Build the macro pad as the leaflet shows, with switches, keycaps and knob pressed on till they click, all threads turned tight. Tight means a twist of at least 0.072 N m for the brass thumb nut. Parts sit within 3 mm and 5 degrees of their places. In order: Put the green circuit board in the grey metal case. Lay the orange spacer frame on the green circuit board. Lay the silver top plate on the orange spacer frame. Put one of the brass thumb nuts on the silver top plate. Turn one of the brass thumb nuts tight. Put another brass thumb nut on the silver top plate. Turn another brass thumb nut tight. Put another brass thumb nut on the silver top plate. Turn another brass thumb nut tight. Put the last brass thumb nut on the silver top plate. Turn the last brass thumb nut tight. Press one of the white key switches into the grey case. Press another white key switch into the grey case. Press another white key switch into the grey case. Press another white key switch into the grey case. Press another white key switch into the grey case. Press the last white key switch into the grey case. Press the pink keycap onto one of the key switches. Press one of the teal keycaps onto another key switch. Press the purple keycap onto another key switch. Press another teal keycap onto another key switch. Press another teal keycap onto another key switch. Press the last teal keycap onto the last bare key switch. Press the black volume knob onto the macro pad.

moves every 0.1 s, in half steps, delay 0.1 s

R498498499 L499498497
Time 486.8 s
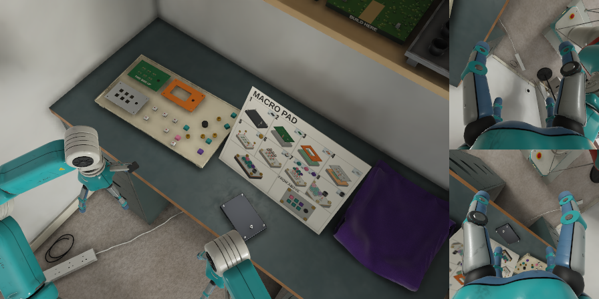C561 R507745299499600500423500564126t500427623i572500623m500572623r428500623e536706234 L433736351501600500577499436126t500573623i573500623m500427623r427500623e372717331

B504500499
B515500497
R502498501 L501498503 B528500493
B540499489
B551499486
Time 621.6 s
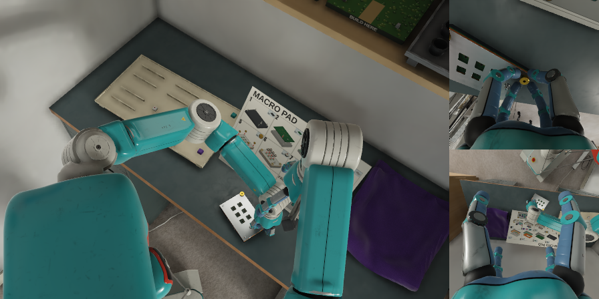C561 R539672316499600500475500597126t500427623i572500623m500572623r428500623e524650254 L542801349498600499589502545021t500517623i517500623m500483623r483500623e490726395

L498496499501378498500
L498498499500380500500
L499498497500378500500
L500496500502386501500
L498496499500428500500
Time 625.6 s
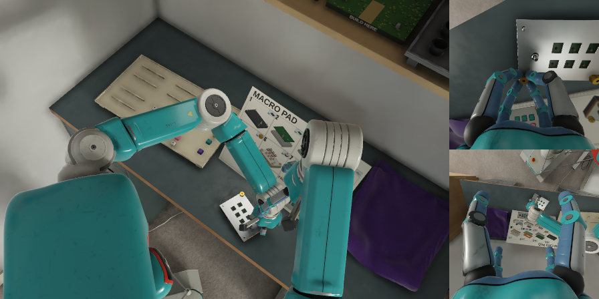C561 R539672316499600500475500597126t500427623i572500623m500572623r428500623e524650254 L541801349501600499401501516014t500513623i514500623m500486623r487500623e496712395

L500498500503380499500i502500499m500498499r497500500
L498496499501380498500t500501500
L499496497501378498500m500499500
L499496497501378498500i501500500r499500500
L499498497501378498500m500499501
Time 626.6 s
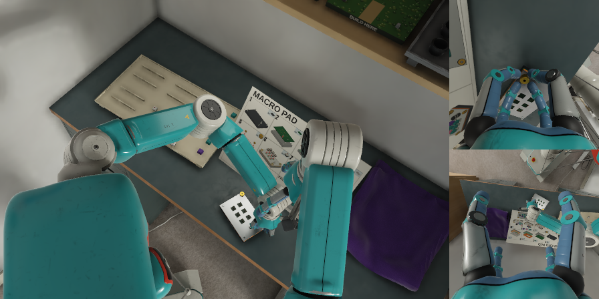C561 R539672316499600500475500597126t500427623i572500623m500572623r428500623e524650254 L542801349500600502546502411021t500517623i517500623m500483623r483500623e494720395

L498496499501378498500
L498498499501378498500
L498500499501378498500
L500496500501380498500
L498496499500378500500
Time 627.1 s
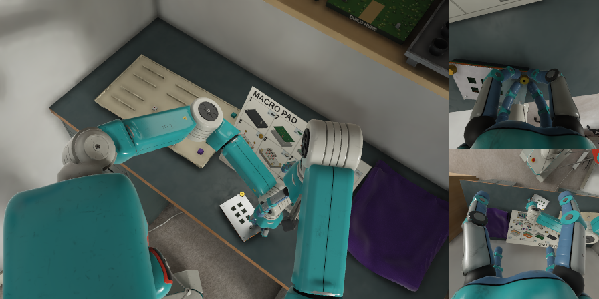C561 R539672316499600500475500597126t500427623i572500623m500572623r428500623e524650253 L542801349499600501600501502021t500517623i517500623m500483623r483500623e491724395

L498496499500378500500
L498498499501378498500
L498498499501378498500
L499498497501378498500
L498498499501378498500
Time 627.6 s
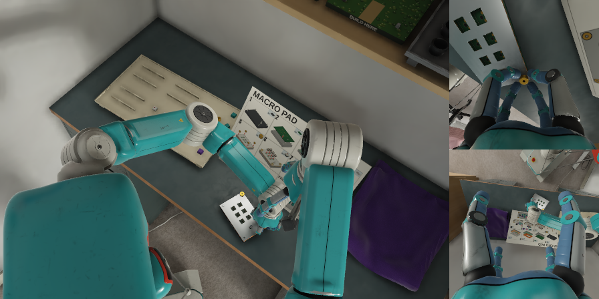C561 R539672316499600500475500597126t500427623i572500623m500572623r428500623e524650253 L542801349499600499542502591021t500517623i517500623m500483623r483500623e488730395

L498496499501386498500
L498496499500428500500
L498498499500472500500
L500498500
hold
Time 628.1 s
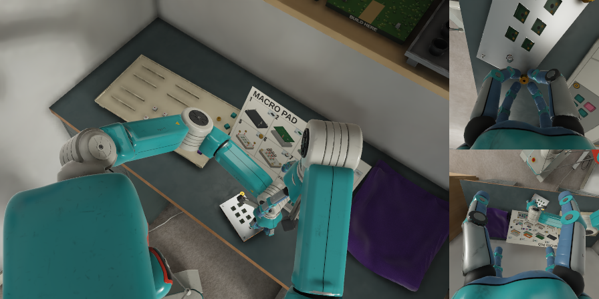C561 R539672316499600500475500597126t500427623i572500623m500572623r428500623e524650253 L541801349500600498466502594021t500517623i517500623m500483623r483500623e485734394

Lt500496500i497500501m500505500r504500500
Lt500495500i496500501m500506500r505500500
Lt500495500i496500500
Lt500495500i494500500m500506500r505500500
Lt500500499i494500500m500501499r505500500
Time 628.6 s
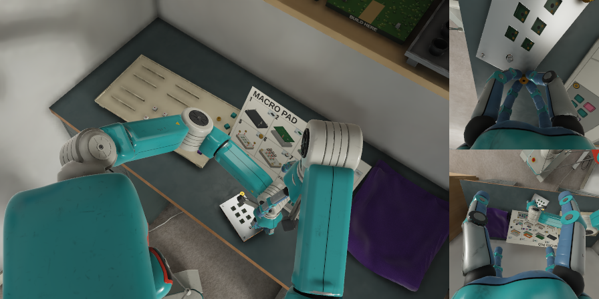C561 R539672316499600500475500597126t500427623i572500623m500572623r428500623e524650253 L542801349500600498466502594013t500513624i514500624m500487624r487500623e486734394

Lt500498499i498500499m500504498r502500499
Lt500494497i492500495m500509495r507500496
Lt500490495i487500491m500515492r512500492
Lt500489494i484500490m500517490r515500491
L499496497i485500491m500516491r514500492
L499496497500508500500
L499496497500550500500
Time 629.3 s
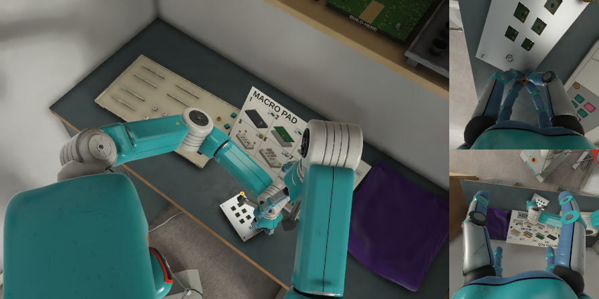C561 R539672316499600500475500597126t500427623i572500623m500572623r428500623e524650253 L542801349500600499467501594010t500512623i512500623m500488623r489500623e486734394

L498496499500594500500i486500492
L498496499499616502500
L498496499499622502500
L498496499499622502500
L498496499500622500500
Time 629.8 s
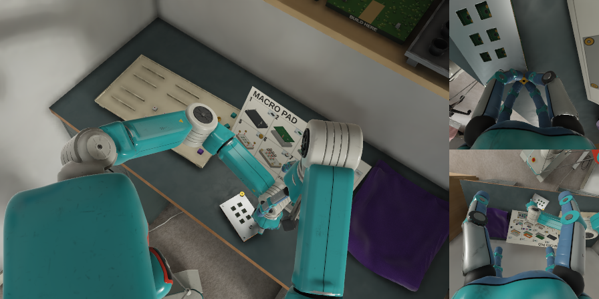C561 R539672316499600500475500597126t500427623i572500623m500572623r428500623e524650253 L542801349499600499554502584010t500512623i512500623m500488623r489500623e488730395

L498496499500622500500
L498496499499624502500
L498496499499622502500
L497496501500620500500
L497496501500622500500
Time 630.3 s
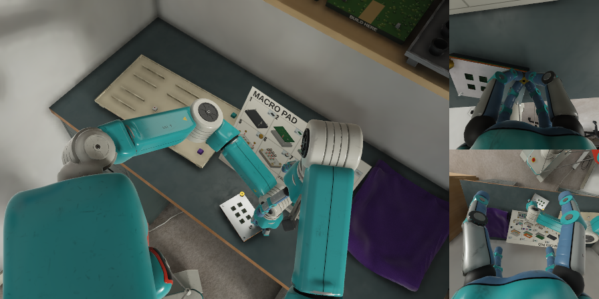C561 R539672316499600500475500597126t500427623i572500623m500572623r428500623e524650253 L542801348498600501599502488010t500511623i512500623m500488623r489500622e492724395

L499496502499622502500
L499496502499620502500
L497496501500620500500
L499496502500622500500
L499496502499622502500
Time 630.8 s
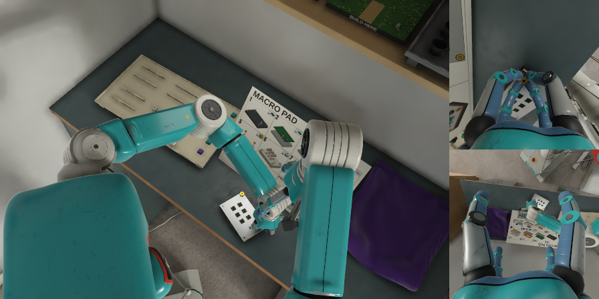C561 R539672316499600500475500597126t500427623i572500623m500572623r428500623e524650253 L541801349500600502532502405010t500512623i512500623m500489623r489500622e494719395

L499496502499622502500
L499496502499622502500
L500496500500622500500
L498496499500622500500
L498496499499620502500
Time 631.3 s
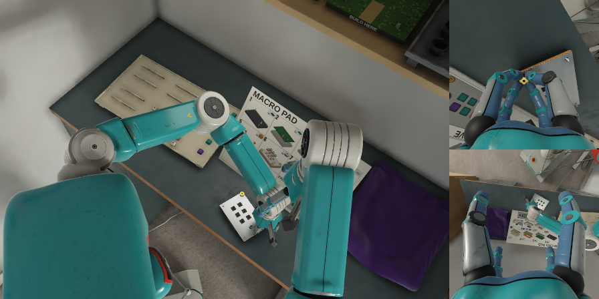C561 R539672316499600500475500597126t500427623i572500623m500572623r428500623e524650253 L542801349501600501429502430010t500512623i512500623m500489623r489500623e495715395

L498496499499622502500t500492496i489500494m500512494r510500494
L498496499499622502500t500497499i496500498m500504498r503500498
L498496499500606500500t500501500i501500500m500499500r499500500
L498496499500524500500t500502500i502500500m500498500r498500500
L498496499500432500500t500503500i503500500m500497500r497500500
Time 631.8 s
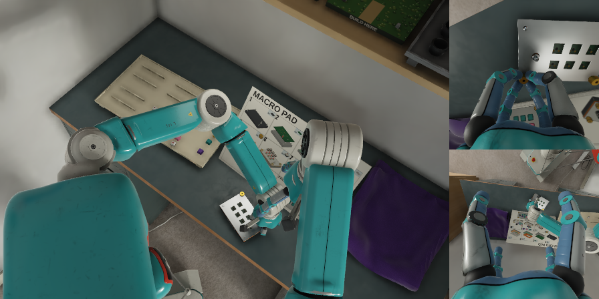C561 R539672316499600500475500597126t500427623i572500623m500572623r428500623e524650253 L542801349502600500402502521013t500513623i513500623m500487624r488500623e497712395

L498498499500386500500t500503500i503500500r497500500
L498498499501380498500m500498500
L498498499501380498500t500502500m500498500r498500500
L499496497501378498500
L498498499501378498500r498500501
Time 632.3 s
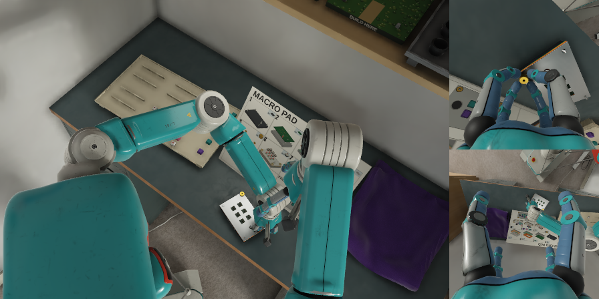C561 R539672316499600500475500597126t500427623i572500623m500572623r428500623e524650253 L542801349501600501431501428019t500516623i517500623m500484624r484500623e496715395

L498498499501378498500
L498498499501378498500
L501496498501378498500
L500496500500378500500
L500496500501378498500
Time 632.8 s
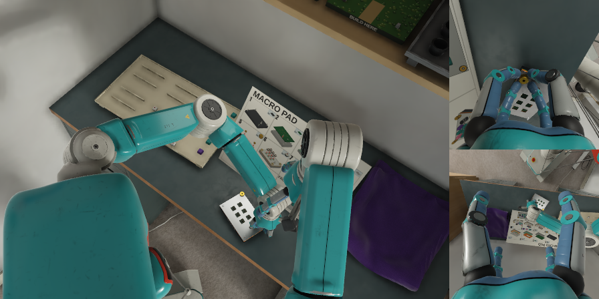C561 R539672316499600500475500597126t500427623i572500623m500572623r428500623e524650253 L542801349500600502535502406020t500517623i517500623m500483624r483500624e494719395

L498498499501378498500e496512501
L498498499501380498500
L498498499500378500500
L498498499500376500500
L498496499501378498500
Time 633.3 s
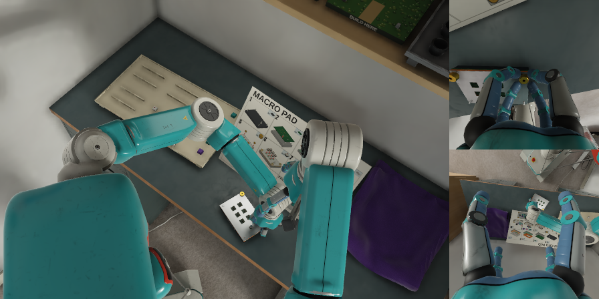C561 R539672316499600500475500597126t500427623i572500623m500572623r428500623e524650254 L542801349498600500600502492020t500517623i517500623m500483624r483500624e492723395

L498496499501380498500
L498498499501380498500
L498498499502378501500
L501496498500378500500
L498498499501378498500
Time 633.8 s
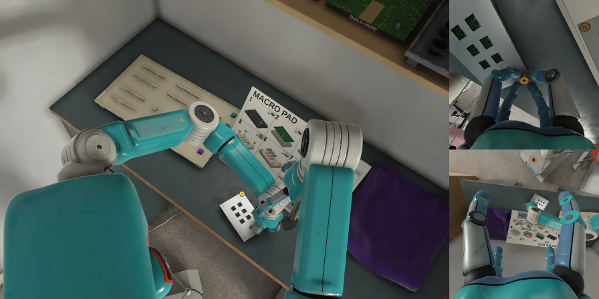C561 R539672316499600500475500597126t500427623i572500623m500572623r428500623e524650254 L542801349499600499552502586020t500517623i517500623m500483624r483500624e489728395

L498498499501378498500
L498496499500386500500
L498496499500428500500
hold
L498498499500496500500
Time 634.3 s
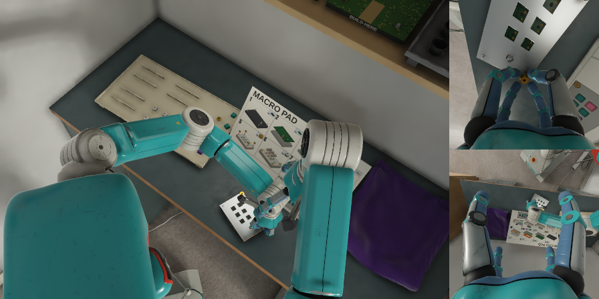C561 R539672316499600500475500597126t500427623i572500623m500572623r428500623e524650254 L542801349500600498467502594020t500517623i517500623m500483624r483500624e486734395

hold
hold
Lt500495500i495500500m500505500r505500500
Lm500506500r506500500
L500498500t500495500i494500500m500506500r506500500
Li494500499m500507499r507500499
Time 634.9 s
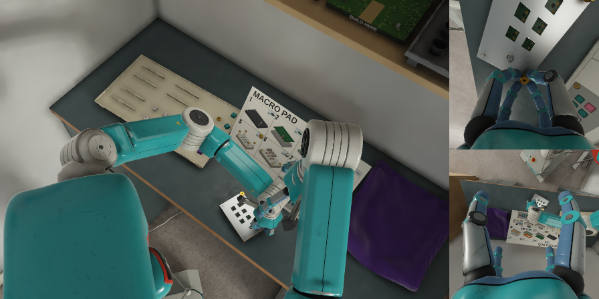C561 R539672316499600500475500597126t500427623i572500623m500572623r428500623e524650254 L542801349500600498466502594014t500514624i514500624m500486624r486500624e486734395

Lt500498499i497500499m500503499r504500499
Lt500494496i492500495m500508495r509500495
Lt500490495i486500492m500513492r514500492
Lt500488493i484500490m500516490r516500490
Lt500489494i484500491m500515492
Lm500514492r515500491
L498496499500508500500
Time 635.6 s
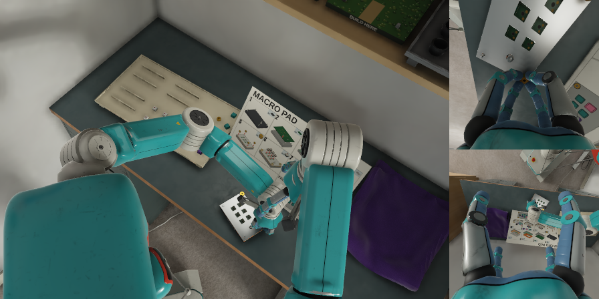C561 R539672316499600500475500597126t500427623i572500623m500572623r428500623e524650254 L542801349500600498466502594009t500512623i512500623m500490623r489500623e486734394

L498496499500550500500
L498496499500594500500
L500496500500616500500
L500496500500622500500
L500496500500622500500
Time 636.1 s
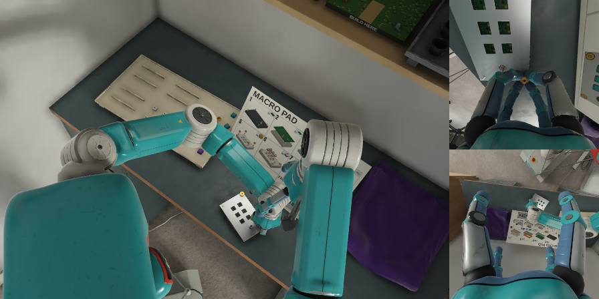C561 R539672316499600500475500597126t500427623i572500623m500572623r428500623e524650254 L542801349499600499534502594009t500512623i512500623m500489623r489500623e488731395

L500496500500622500500
L500496500499622502500
L500496500499622502500
L500496500500622500500
L500496500498622499500
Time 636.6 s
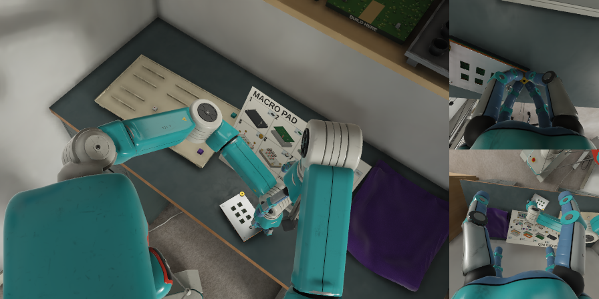C561 R539672316499600500475500597126t500427623i572500623m500572623r428500623e524650254 L542801349498600500599502511009t500512623i512500623m500489623r489500623e491725395

L500496500499622502500
L500496500500622500500
L498496499500622500500
L498496499499622502500
L498496499499622502500
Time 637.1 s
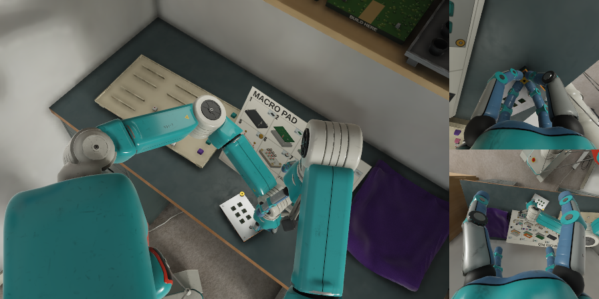C561 R539672316499600500475500597126t500427623i572500623m500572623r428500623e524650254 L542801349500600502552502415009t500512623i512500623m500489623r489500623e494720395

L498496499499622502500
L498496499497622501500
L498496499497620501500
L498496499500622500500
L498496499500622500500
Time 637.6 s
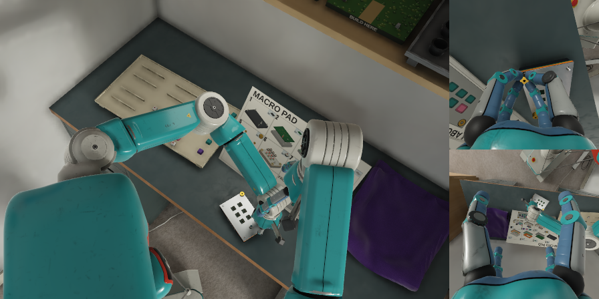C561 R539672316499600500475500597126t500427623i572500623m500572623r428500623e524650254 L542801349501600501446501416009t500512623i512500623m500489623r489500623e495716395

L498496499500622500500
L498496499499622502500t500492496i488501494m501511494r511501494
L497496501499620502500t500497499i496500498m500504498r504500498
L497496501500606500500t500501500i501500500m500499500r499500500
L497496501500522500500t500502500i502500500m500498500r498500500
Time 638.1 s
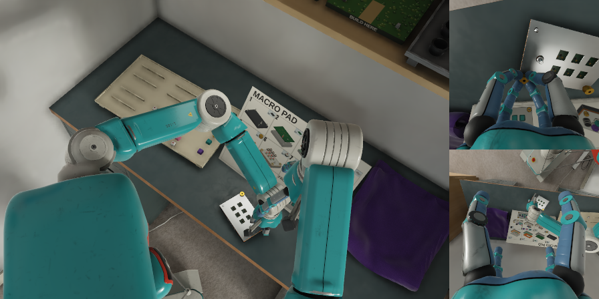C561 R539672316499600500475500597126t500427623i572500623m500572623r428500623e524650254 L542801349501600499401501510011t500512623i513500623m500488623r488500623e496713395

L498498499500432500500t500503500i503500500m500497500r497500500
L498498499500388500500t500504500i503500500m500497500r497500500
L498498499501380498500t500502500r497500500
L498498499503378499500t500501500i502500500m500497500r497500500
L499496497501378498500
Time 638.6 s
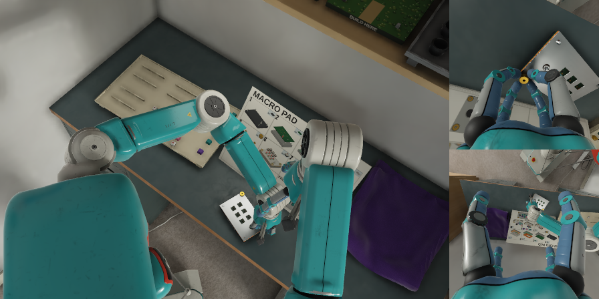C561 R539672316499600500475500597126t500427623i572500623m500572623r428500623e524650254 L541801349501600500417501445019t500516623i516500624m500485624r484500623e496714395

L499496497501380498500t500501500
L498498499500378500500
L498498499500378500500
L500496500501378498500e496510499
L500498500501378498500
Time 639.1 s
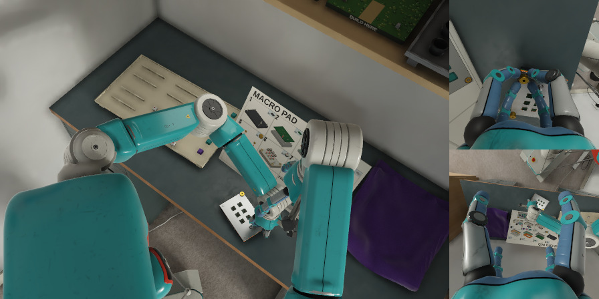C561 R539672316499600500475500597126t500427623i572500623m500572623r428500623e524650254 L542801349500600501525501403021t500517623i517500623m500483624r483500623e494719395

L500498500501378498500
L498498499501378498500
L498496499501378498500
L499496497500378500500
L498498499500380500500
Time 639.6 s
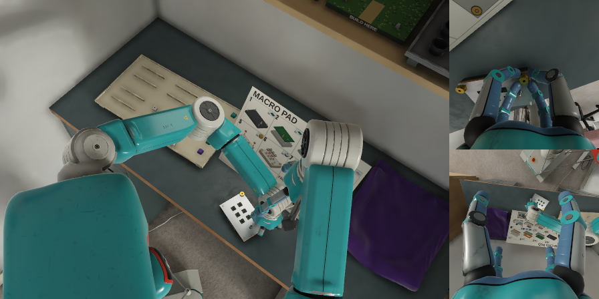C561 R539672316499600500475500597126t500427623i572500623m500572623r428500623e524650253 L542801349499600500595501469021t500517623i517500623m500483624r483500623e493722395

L498498499501378498500
L498498499503378499500
L498496499501378498500
L498496499500378500500
L500496500500378500500
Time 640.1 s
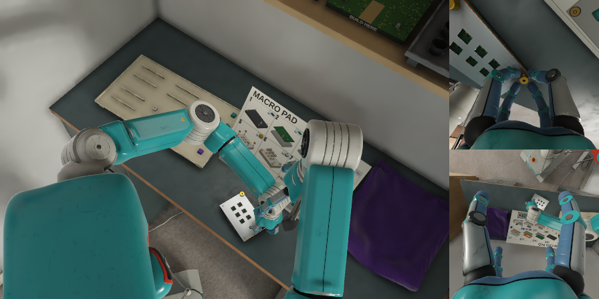C561 R539672316499600500475500597126t500427623i572500623m500572623r428500623e524650253 L542801349499600499569501572021t500517623i517500623m500483624r483500623e490727395

L499498497500380500500
L498498499501380498500
L498496499503386499500e490516497
L498498499500428500500
L500498500500472500500
